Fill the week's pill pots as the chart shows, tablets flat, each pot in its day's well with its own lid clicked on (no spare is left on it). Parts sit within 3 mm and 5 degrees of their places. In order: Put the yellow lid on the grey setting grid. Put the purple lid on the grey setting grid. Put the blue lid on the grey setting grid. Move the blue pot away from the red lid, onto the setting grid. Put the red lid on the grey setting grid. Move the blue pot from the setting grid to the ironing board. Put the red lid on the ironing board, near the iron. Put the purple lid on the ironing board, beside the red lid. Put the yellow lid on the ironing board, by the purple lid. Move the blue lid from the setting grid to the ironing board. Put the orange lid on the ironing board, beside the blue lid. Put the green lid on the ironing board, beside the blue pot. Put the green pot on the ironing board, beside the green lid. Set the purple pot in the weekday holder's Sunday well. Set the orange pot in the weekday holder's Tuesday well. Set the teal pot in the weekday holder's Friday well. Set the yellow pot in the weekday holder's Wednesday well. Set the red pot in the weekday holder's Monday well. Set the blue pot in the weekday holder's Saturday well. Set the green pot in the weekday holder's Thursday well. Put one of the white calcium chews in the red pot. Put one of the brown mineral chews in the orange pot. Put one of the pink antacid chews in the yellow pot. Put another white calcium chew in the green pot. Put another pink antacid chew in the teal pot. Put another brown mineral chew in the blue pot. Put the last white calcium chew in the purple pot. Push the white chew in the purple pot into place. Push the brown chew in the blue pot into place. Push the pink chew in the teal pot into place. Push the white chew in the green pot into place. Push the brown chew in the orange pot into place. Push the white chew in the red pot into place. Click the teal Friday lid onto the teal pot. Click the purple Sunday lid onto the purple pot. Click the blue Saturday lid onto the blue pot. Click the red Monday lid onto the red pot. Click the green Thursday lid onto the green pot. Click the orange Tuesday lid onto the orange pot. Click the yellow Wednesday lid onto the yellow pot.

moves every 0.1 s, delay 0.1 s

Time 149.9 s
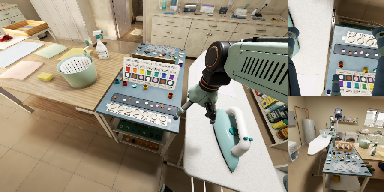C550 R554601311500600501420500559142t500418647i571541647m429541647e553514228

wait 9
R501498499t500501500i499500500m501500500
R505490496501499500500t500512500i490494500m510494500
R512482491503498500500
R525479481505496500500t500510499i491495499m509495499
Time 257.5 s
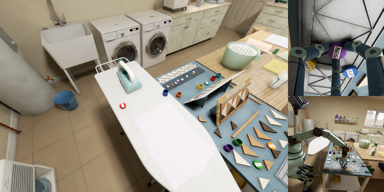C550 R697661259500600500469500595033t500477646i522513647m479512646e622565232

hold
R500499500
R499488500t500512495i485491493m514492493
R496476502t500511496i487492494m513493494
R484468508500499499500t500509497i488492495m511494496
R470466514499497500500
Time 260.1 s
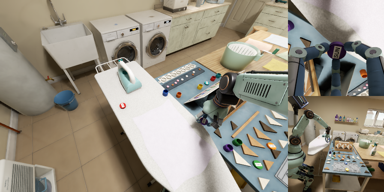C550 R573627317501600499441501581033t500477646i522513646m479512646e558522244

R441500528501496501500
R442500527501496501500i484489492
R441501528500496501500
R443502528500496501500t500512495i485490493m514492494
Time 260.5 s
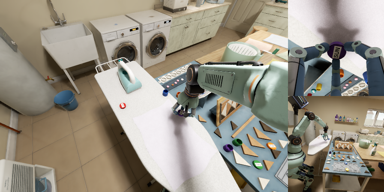C550 R547627329501600500436501577033t500477646i522513646m479512646e549527253

R441503528501495501500t500513495i484489492m515491493
R441503527501495501500
R442504527500496501500
R442505528500496501500t500514494
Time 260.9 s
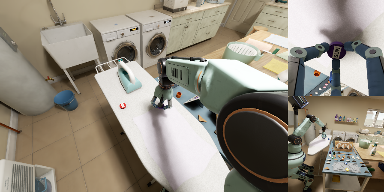C550 R521628341501600499431501572033t500477646i523513646m479512646e538537264

R441507528501496500500
R443509527501496500500
R451512523501496501500
R461515518501497501500
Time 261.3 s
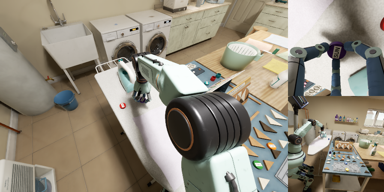C550 R496631353501600499427501568033t500477646i523513646m479512646e523554274

R477516511
R492515504t500510496i487492494m511493495
R499509501t500504499i496497499m504498499
R500504500t500499500i501500500m499501500
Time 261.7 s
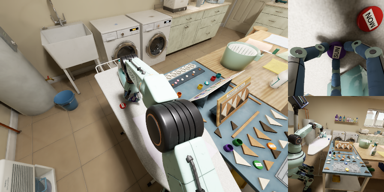C550 R487638357500600500425500567033t500476647i523513647m479512646e518561277

Rt500497500i503501500m497502500
Rt500495500i504502500m496502500
Rt500493500i506504500m494503500
Rm496502500
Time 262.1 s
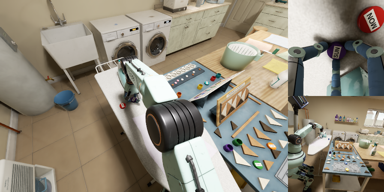C550 R487638357500600500425500567041t500472647i526514647m475514647e519561277

Ri504503500
Ri503502500
hold
hold
R500492500i499500500
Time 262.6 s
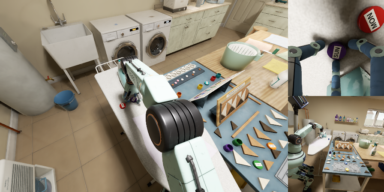C550 R487638357500600500425500567051t500467647i531518647m472516647e519561277

R502484499
R510480495i497498500
R522480490500502500500
R539481484500504500500
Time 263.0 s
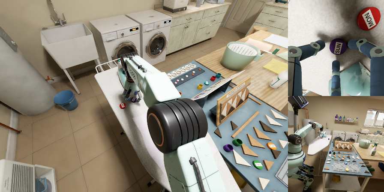C550 R490631355500600500426500567049t500467647i529517647m472516647e522554274

R551485478500505500500
R557488474500506499500
R560491473500506499500
R559494474500506500500
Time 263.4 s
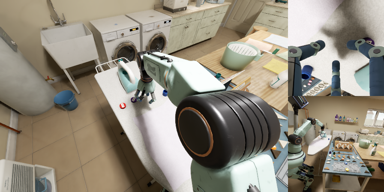C550 R513625345500600501431499573048t500467647i528516647m472516647e537536263

R559496474499506499500
R559497474499506499500
R559498473500506499500
R558499473500506499500
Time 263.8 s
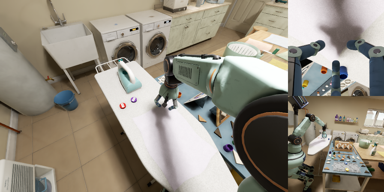C550 R539624334500600501438499579048t500467647i528516647m472516647e549526252

R559499474500506499500
R559500474500506499500
R559501474500505499500
R559501474499505499500
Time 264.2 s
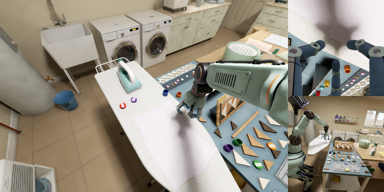C550 R565624322501600502446499584048t500467647i528516647m472516647e558521243

R559502474499506499500
R558503475500506499500
R559503474500506499500
R560503473500506499500
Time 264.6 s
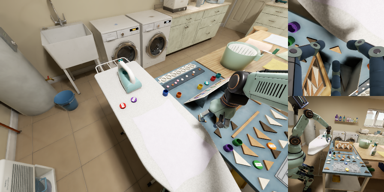C550 R591625310502600502453499588048t500467647i528516647m472516647e565520238

R559504474500506498500
R559505475500506498500
R560505474500506499500
R560506474500506499500
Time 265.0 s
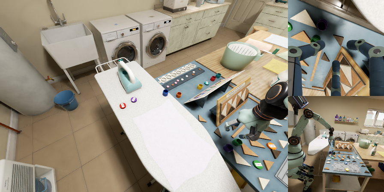C550 R617627298503600503461499592048t500467647i528516647m472516647e573522236

R559506475500506499500
R559507474500506498500
R558508474500506498500
R559509474500506499500
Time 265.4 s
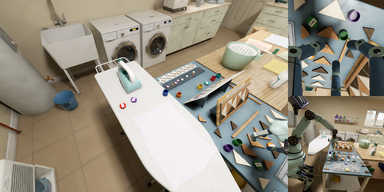C550 R643629287504600503470498595048t500467647i528516647m472516647e585527235

R560509474500506499500
R558510475500506498500
R558512475500506498500
R558513475500506499500
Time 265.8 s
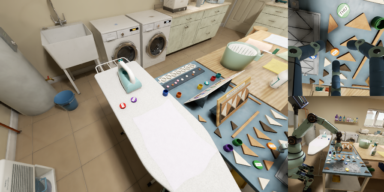C550 R669633275504600502479499598048t500467647i528516647m472516647e600537234

R558514475500505499500
R557516476500505498500
R557519476500506498500
R555524477500506499500
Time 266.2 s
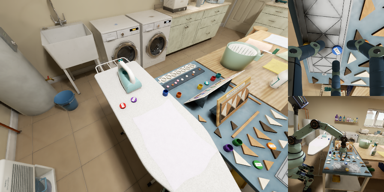C550 R695640263505600502487499599048t500467647i528516647m472516647e617555231

R549527479500505499500
R536528485
R520525492500502498500
R508516498
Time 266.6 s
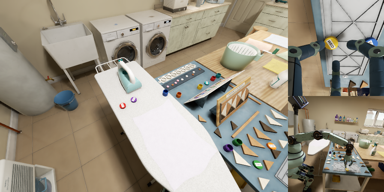C550 R713651255506600502493499600048t500467647i528516647m472516647e628578228

hold
hold
hold
R502506500
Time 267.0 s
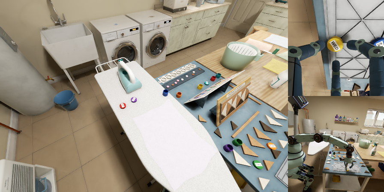C550 R714653255507600501494499600048t500467647i528516647m472516647e628579228

R503512500
R502515500
R501512500t500507500i495497500m505497500
R500509500t500502499i498499499m502499499
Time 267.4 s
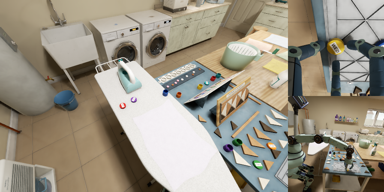C550 R715658255507600501494499600048t500468647i528516647m472516647e629583228

R500506500t500507498i492496498m508496498
Rt500505500i496498500m504498500
Rt500503501
R500500500t500500499i498499500m501499500
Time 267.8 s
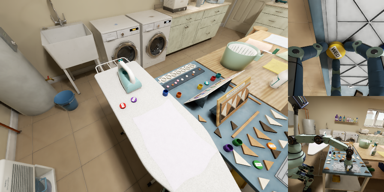C550 R715660255507600502494499600036t500474646i523513646m477513646e629584228

Rt500505497i492495496m508495496
Rt500510495i486492493m514492493
Rt500511496i486492493m514492493
R500498500
